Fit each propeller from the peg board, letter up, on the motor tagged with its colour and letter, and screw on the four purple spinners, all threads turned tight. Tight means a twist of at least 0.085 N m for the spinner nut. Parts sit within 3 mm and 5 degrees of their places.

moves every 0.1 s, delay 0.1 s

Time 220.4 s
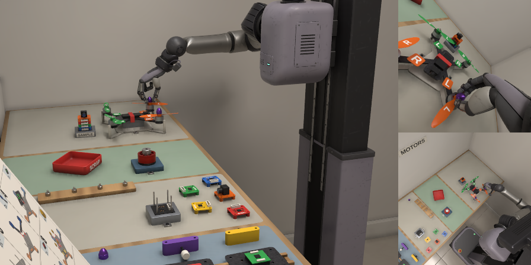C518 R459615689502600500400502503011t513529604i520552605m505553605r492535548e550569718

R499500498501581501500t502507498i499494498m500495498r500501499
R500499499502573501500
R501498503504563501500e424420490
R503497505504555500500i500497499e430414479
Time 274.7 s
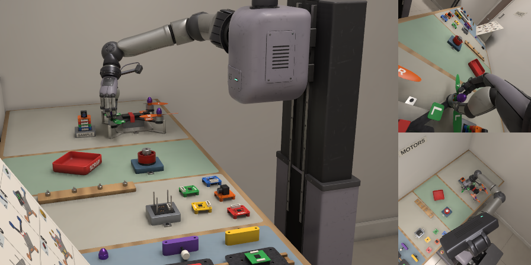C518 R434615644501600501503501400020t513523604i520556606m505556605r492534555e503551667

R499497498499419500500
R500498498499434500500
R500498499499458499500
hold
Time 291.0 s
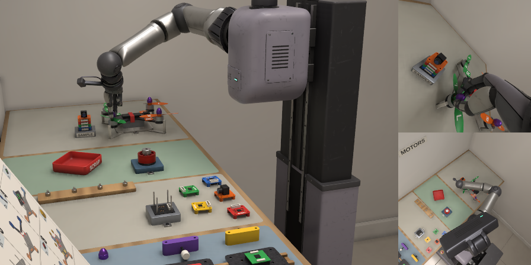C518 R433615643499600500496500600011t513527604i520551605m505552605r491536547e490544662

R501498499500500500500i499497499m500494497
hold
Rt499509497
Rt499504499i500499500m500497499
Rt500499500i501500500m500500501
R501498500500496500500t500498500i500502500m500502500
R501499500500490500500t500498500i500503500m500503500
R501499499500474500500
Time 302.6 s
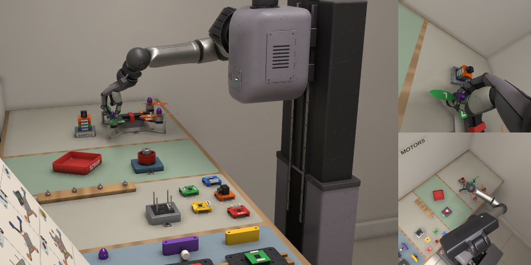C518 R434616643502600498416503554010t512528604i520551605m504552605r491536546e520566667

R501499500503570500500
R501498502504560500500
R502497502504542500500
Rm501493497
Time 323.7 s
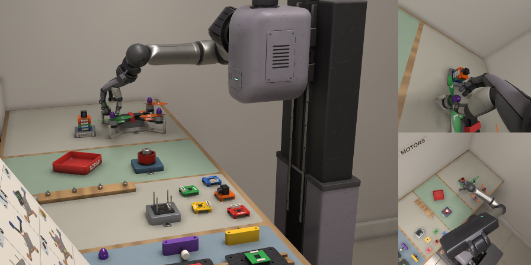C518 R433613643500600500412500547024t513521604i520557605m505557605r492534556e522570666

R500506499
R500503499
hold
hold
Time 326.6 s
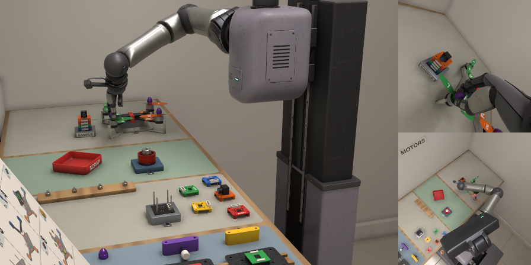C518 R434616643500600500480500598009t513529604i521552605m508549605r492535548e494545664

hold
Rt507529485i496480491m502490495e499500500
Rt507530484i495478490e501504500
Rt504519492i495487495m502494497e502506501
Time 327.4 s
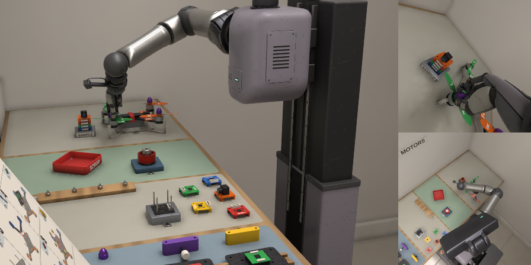C518 R434616643500600500479500598007t512530604i522553605m502545603r492536547e494547664

R498498500500492500500t500497500i499504500m499504500e513522505
R498499499500480500500t501497500i499501500m499505501r500499502e527536507
R500499499500461500500e549550509
R501498501500444500500t500499500
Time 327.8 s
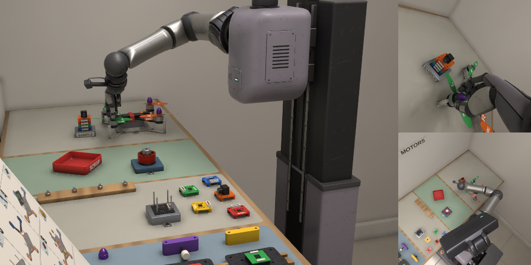C518 R433616642500600499472501596015t511526604i521557605m500551604r492536547e498552665

R501497503501433501500m501500499
R501497504502427502500m502498499e570533499
R501497503502426502500e558517498
R501497502501426502500m501498499
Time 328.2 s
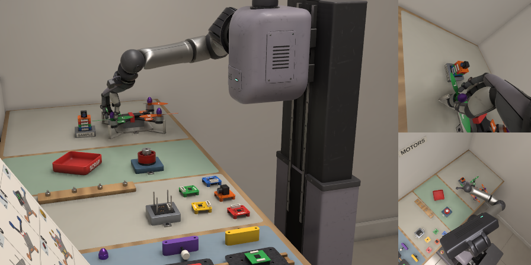C518 R433616642502600498419503559017t512525604i521556605m500553604r492535549e518567667

R500497502501429502500m500498499
R499498501500431503500e506486504
R498498500500432503500
R498498499499432502500m500499500e478495502
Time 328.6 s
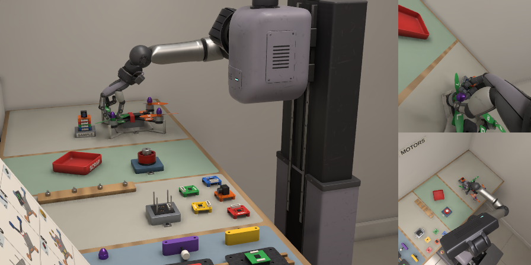C518 R434616643502600500401502485017t512525604i521556605m501551603r492535549e527565667

R499499499499430502500i501500500
R499499498499427501500
R500499498499425501500
R500499498499425501500
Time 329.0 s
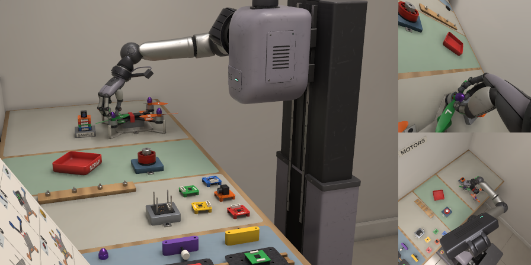C518 R433615644501600501437501422016t512525604i521556605m501550603r492535549e519563668

R499497499499442501500i499500500m501502501r500500501
hold
R499497500500484500500
R501498499500494500500r500499501
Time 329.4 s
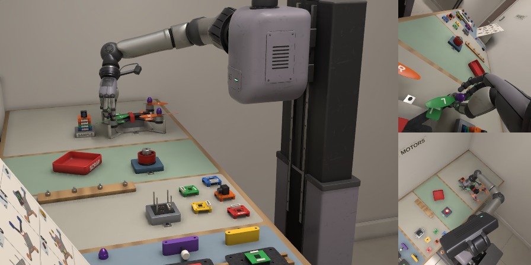C518 R433616643500600500498500400017t512525604i521556605m502552604r492535549e502554666

Rt501499501m501502501r500499503
Ri500499500m502503501r500499504
Rr500499504
Rt500502500i499497500m502499500r500500503
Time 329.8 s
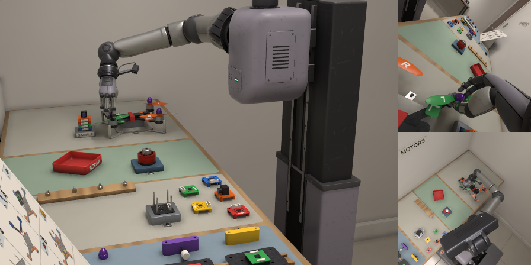C518 R433615643500600500504500400018t512524604i520556605m503554605r492534552e500553666

Ri499498500m502499500r500500502
R501499499t501507498i499496499m501497499r500500499
R501499499500503500500t500501500i500498500m500499500r500500501
R501499499500508500500t500503500i500498500m500499500r500500501
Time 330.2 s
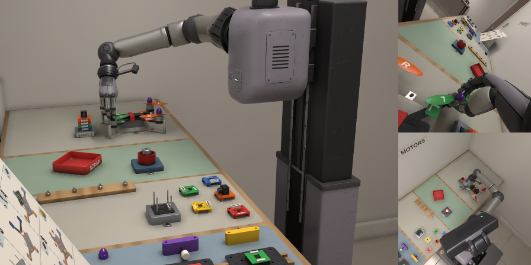C518 R433615643500600500504500400015t513526604i520553605m505553605r492534555e500553666

R501500498500527500500t501507498i500496499m500498499r500500499
R501500499501548500500t501511496i499495498m500496498r500500497
R502500499500566500500t501510497m500497499e560536504
R501499499500576500500t502511497i499496499m500497499r500500498
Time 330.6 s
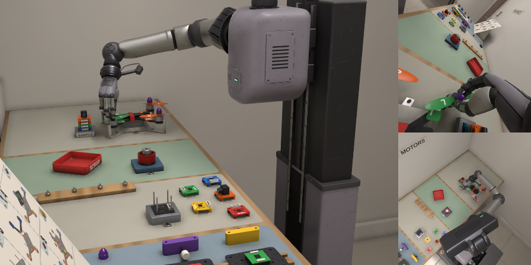C518 R433616643500600501481501402012t512527604i520551605m505551604r492534554e507557667

R501498499500577501500t504510498m500496499r500500498
R500498499500574502500t506509498r500500498e543511498
R500497499500570502500t506509498m500494498r500500498
R499498499499569502500e516515495
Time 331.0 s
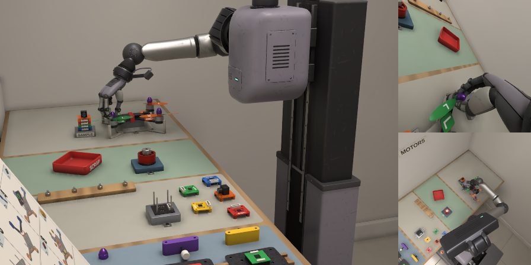C518 R434616643502600502416503445011t509529604i520551605m505553605r492534551e524564668

R499498499499569502500r500500498
R499498499500573502500
R499498499501577502500e466505499
R499499498501580502500i499494498r500501499
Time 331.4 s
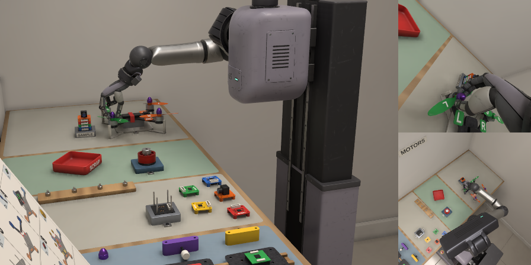C518 R434616643503600500401503516011t512529604i520552605m506553605r492534549e526568666

R499499498501580502500
R499498499502571502500
R500498500503560501500t507508498i499496499m499494498r500501499
R501498503503552500500
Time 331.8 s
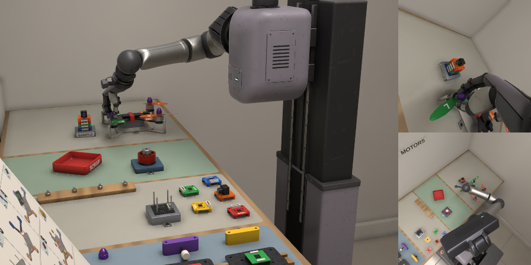C518 R433616642501600498445502584010t509529604i520551605m505553605r492535548e508563667

R501497503502543499500e447427482
R501497503502530499500
R501498501501516500500t506506498m500493498r500501500
Rt503505498i499497499m500495498
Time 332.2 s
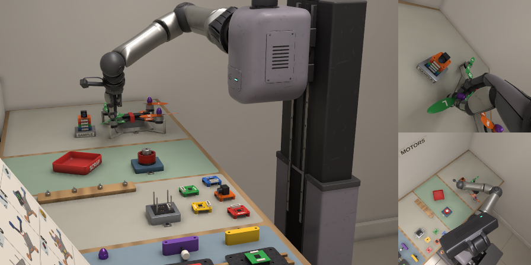C518 R433616643500600500490500600011t514529604i520551605m504552605r492536547e491542662

Rt501506498
Rt501507498i499497499
Rt500509497i499496499m500495498
Rt500505498i499497499m500497499
Rt500501500i500499500m500499500
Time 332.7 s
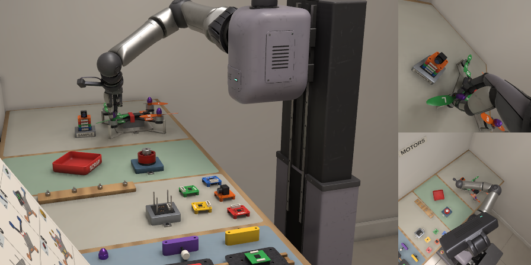C518 R433616643500600500496500600011t515528604i520551605m504551604r492537547e489540661

R501498500500498500500t500499500i500501500m500501500
R501499500500493500500t500497500i500503500m500503500
R501499499500484500500
R500501498500471500500m500501500e538555516
R500501497500461500500i500501500
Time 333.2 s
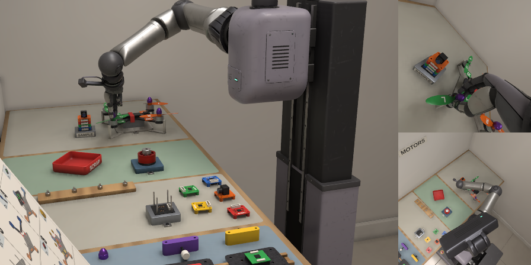C518 R433615643500600500489500599016t515525604i520554605m504554605r492537547e491543662

R501500499500453500500t499499500i500501500m500501500r500498503
R502500501501449501500
R501500502501445501500r500499503
R500499502501445501500m501501501
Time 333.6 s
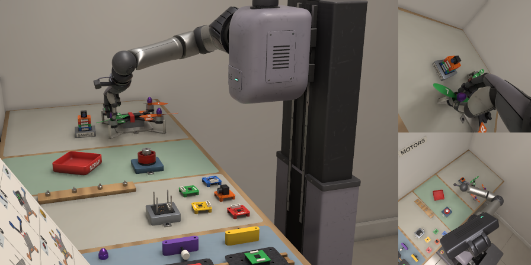C518 R434616642501600498446502584018t514524604i520555605m504554604r492535549e508563666

R500498502502458501500
hold
R500498501501489501500r500499502
R500499500t499500500r500499503
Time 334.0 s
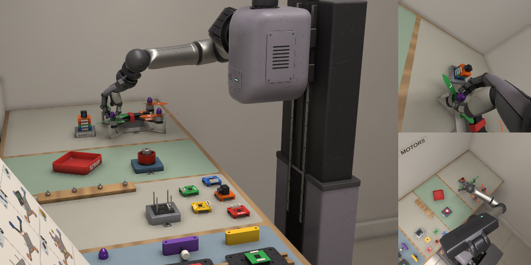C518 R434616643501600500413501549019t514524604i520555605m505555605r492535551e521568667

Rr500499504
hold
hold
Rt500502500i500497500m500497500r500500501
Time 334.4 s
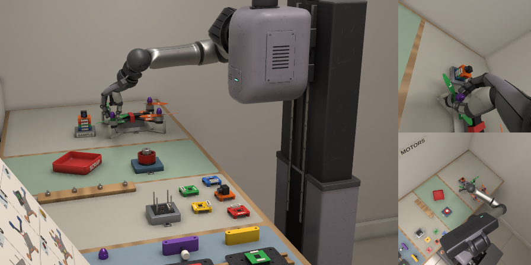C518 R434616643500600500411500546019t513523604i520555605m505555605r492534555e523568666

R500500498t500504500i500495500m500496500
R501500498i500495500m500496500
Rt500503500i500499500m500496500
Rt500503499i500497499m500499499
R501500498500504500500t501513496i499492497m500494497r500500498
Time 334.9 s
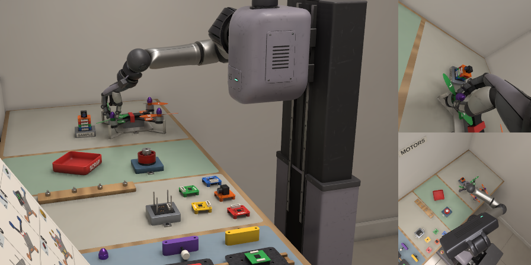C518 R434616643500600500411500546013t513526604i520552606m505552605r492534556e523568666

R501500497500524500500t502522491i498486495m499489495
R500500496500546500500t503524489i497485494m499487494r500500497e459489500
R499499497500555500500i497485494
R499499498501554500500t505522490m500485493r500500498
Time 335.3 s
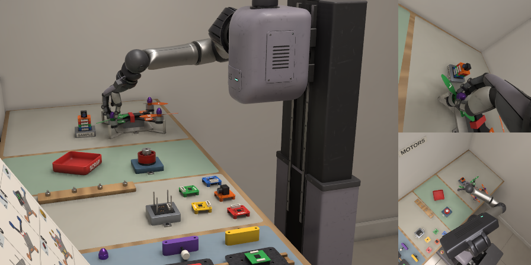C518 R434616643501600499427501568009t511530603i521551605m504552605r492534553e513566667

R499498498501548500500r500500498
R499498499502541500500t509520491r500500498
R500498500502529501500
Rt512520491m500482491r500500498
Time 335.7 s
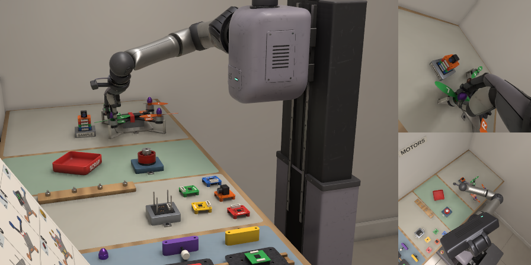C518 R433616642501600499464501593007t506532602i521549604m504553606r492534551e500556666

R502498501
R502498500500503500500
Rt510522490i496490496r500501498
hold
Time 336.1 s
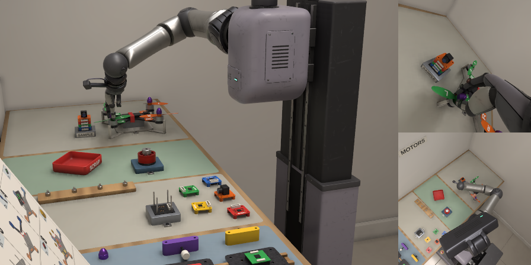C518 R433616643500600500478500598008t510530603i521547604m509554606r492534549e495547664

hold
Rt507515494i498493497m496487494
R501498500t501504499i500497499m499497499r500500501
Rt499499500i501499499m501502500
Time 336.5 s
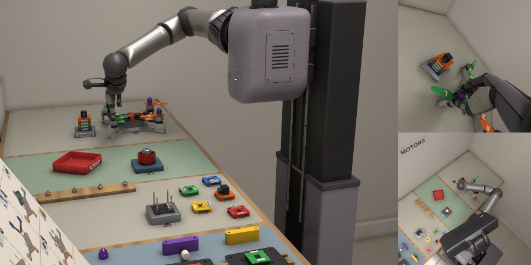C518 R433616643500600500478500598010t511529603i520550605m508553605r492535547e494547664

R500499501500499500500t499498500i500500499m501503500
R500499500500495500500t500498500i500502500m501504500e511518504
R500499499499486500500t500498500i500502500e522532506
R500500498499469500500m501501500
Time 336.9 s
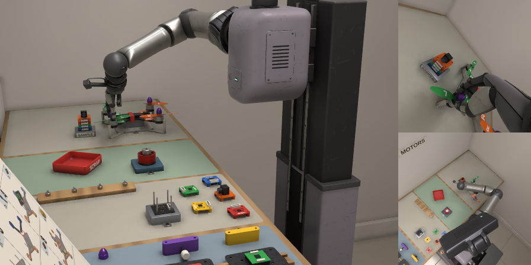C518 R433616643500600500477500597015t509526604i521551605m508556606r492535548e496549665

R501500500499452500500t501499500i500502500r500499501
R502499502501439501500i500501500m500499500
R502497504502437502500m499499500
R502496504503452502500
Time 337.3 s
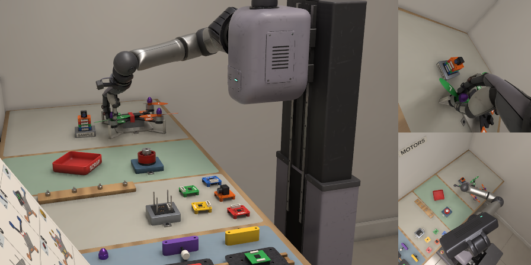C518 R433616642501600497439503579018t510525604i522553605m509558606r492534549e511565667

hold
Rt501499500i499501500m498499499r500500503
Rt502498501m498499500r500500504
Ri499502501m498499500r500500504
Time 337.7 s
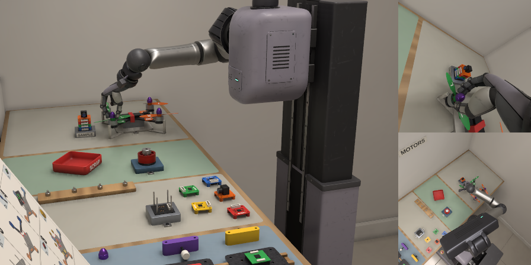C518 R434616643500600500412500548018t510525604i521554605m508557605r492534550e522568667

R500500499500499500500i499501500r500500503
Rr500500502
Rm499500500
Rr500500501
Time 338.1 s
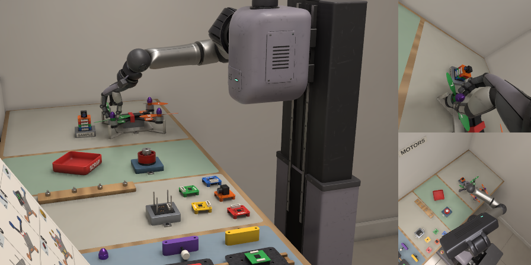C518 R434616643500600500411500547020t512523604i520555605m506556605r492534555e523568667

hold
Rt501504500i500497501m500495500
R500499498t501505500
Rt500505500i500495500m500494500
R501499498t500501500i500497500m500499500
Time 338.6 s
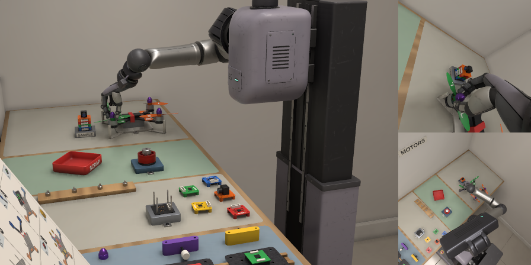C518 R434616643500600500411500547014t513526605i520553606m505552606r492534555e523568667

R501499498t501511496i499494498m500495497r500500499
Rt503523490i498489495m499489494r500500498
R501499498500504500500t504529486i497485493m499486492r500500497
R501499497500524499500t503527487
R500499496500546499500t502520492i498488496m500489495r500500498e457487500
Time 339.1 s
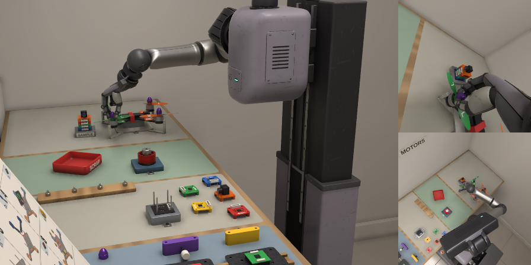C518 R434616643500600500413500549009t513529604i519552605m505551605r492534553e523568667

R499499497500556500500t502519492r500500498
R499499497501556500500t505521491i499486495m500486494r500500498
R500499498501551500500t508524489m499483492r500500498
R501498500502542500500t511525489m499481491r500500498
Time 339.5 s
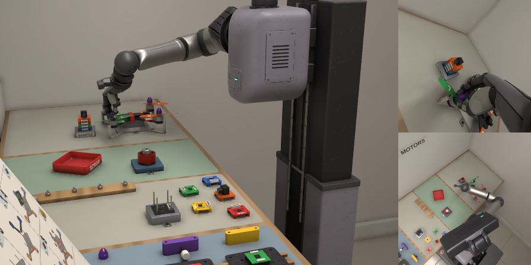C518 R433616642501600499450501587008t506531603i520549605m505554606r492534551e508563666

Ri497488495m500480490r500501498
R501497501501515501500t514522490i496487495
hold
Rt515522489i495487494r500501499
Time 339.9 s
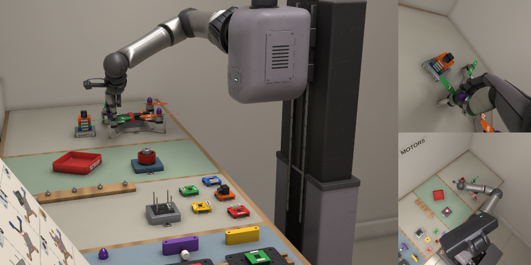C518 R433616642500600500477500597005t505533602i522548605m503551605r492535548e495548664

R500498499500501500500
Rt516523488m501484491
Rt516524488i496484493r500501499
Ri497482492m501489494
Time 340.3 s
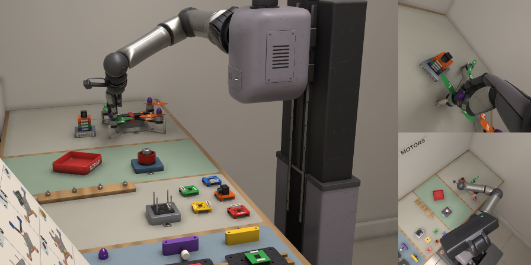C518 R434616643500600500479500598006t508531603i520552606m503547604r492535548e495547664

hold
Rt508513496i499490497m501495498
R499498499t500501500i501500500m500499500
Rt500499500i500501500m499501500
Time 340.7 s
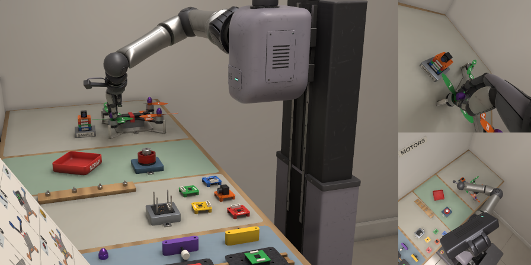C518 R434616643500600500479500598007t508531603i519553606m503548604r492536547e495547664

R498499500t500498499i500503499m499502499
R498499500500497500500t501497500i499503500m500503499
R499499500500491500500i500503500
R500500499500478500500t501498500i500501500m500502500e532544507
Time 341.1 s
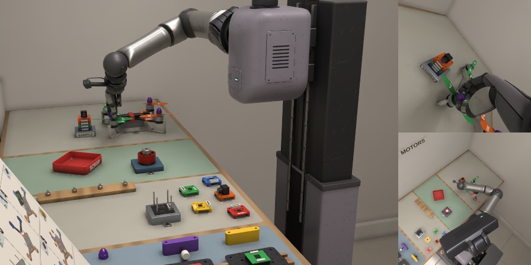C518 R433616643500600500477500597014t507527603i519556606m502551604r492536547e495548664

R500500498499460500500
R501500500500445500500
R502498502501436501500
R502497503502443502500m501497499
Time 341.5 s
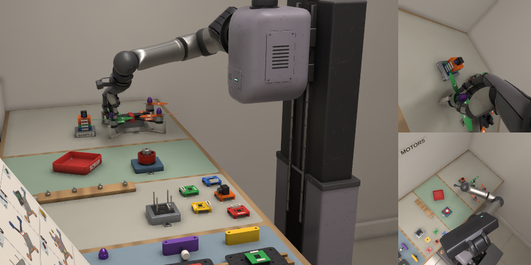C518 R433616642501600497439503579017t508526603i519556605m502555604r492536547e508563666

R501497503503461502500
hold
Rm500499500
Rt501499500r500499502
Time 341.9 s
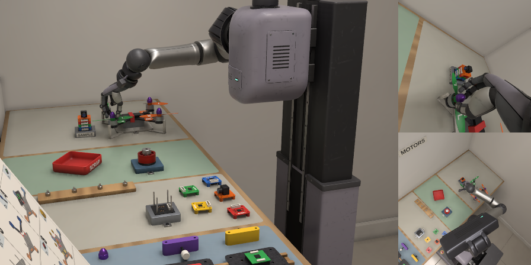C518 R433616643500600500412500547016t508526603i519556605m502552603r492536547e522568666

hold
hold
Rt504501502i501496500m503500502r500498507
R501500499t504502502i501495500m503499502
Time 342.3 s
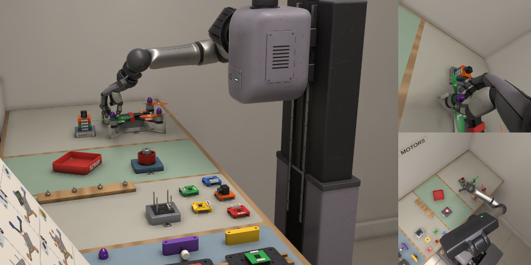C518 R433616643500600500411500546017t509525603i519556605m502552604r492535549e522568666

R502499499t503503501i500495500m502497501
Rt502501500i500495500m501498500
Rt501506498i500497499m500497498
R501500498500504499500t502517494i499492497m500492496r500501498
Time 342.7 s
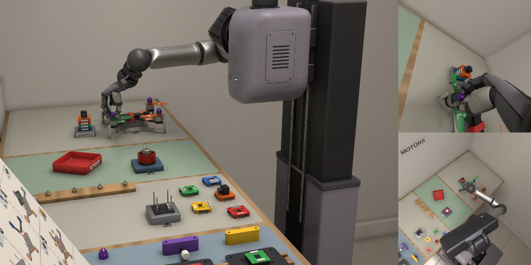C518 R434615643500600500411500546013t512526605i520552606m505551606r492533555e523568666

R501500497500524499500t503526489i497488495m499487493r500500497e479499499
R500500496499546499500t503522491m499488494
R499499497500554500500t504522491i497487495m499487494r500500498
R499499498501550501500t507524489i498485494m500485493r500500498
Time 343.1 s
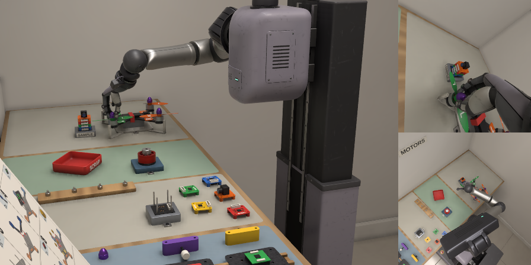C518 R434616643501600499427502569009t509530603i519552605m504551605r492534552e518568666

R500499498502543500500t508527487i498485494m500483491r500500498
R500499498501539500500t510528486m500481490r500500498
R500498500501532500500i497486494r500500498
Ri497485493r500501498
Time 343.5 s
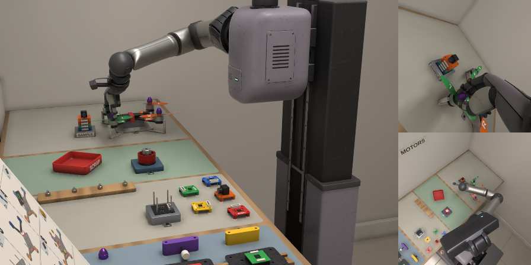C518 R433616642501600499466501594006t506532602i521550605m502552605r492534550e502557666

hold
Rt514525487m502484491r500501499
R500498500500502500500
hold
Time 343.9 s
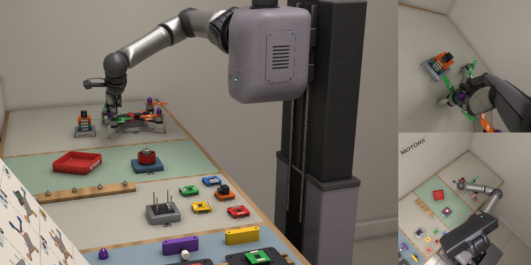C518 R434616643500600500478500598003t506533602i523548604m502549604r492535548e495548664

Rt514525487i494485493r500501499
Rt514524488
R499498500t507512496i497493497m501493497
Rt500501500i501500500m500499500r500499501
R500498501t500499500i501501500m500501500
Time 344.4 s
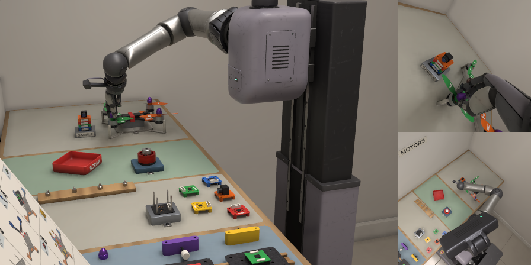C518 R434616643500600500479500598005t506532603i522549604m502549605r492536547e494547664

Rt501498500i501503500m500503500
R499499501500497500500t501497499i501504499m500504499
R499499500500491500500i501503500e516526505
R500500498499476500500t502499499m500501500e535547507
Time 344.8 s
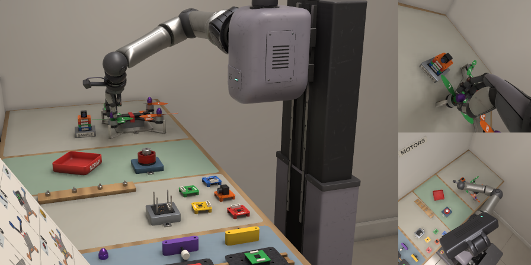C518 R433616643500600500477500597012t505528602i524553604m502553604r492535548e495548664

R501501498499457500500
R502500501500443501500
R502498503501435502500
R502497504502445502500
